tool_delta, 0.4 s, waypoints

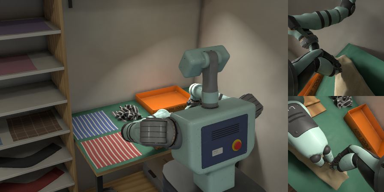R 294 961 1630, 24 90 -36, -50 43 75, 0, tips 12 33 105, 18 40 105, 2 39 106. L 269 964 1595, 44 85 29, -70 53 -47, 1, tips 12 -33 104, 18 -46 105, 3 -47 105. Base. Camera 1013, 1 44 90, 100 -2 0

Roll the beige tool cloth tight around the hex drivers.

R500500500500500500533t501484499i500522501m502521500 L500500501500500500503t501503501i500500500m500500500
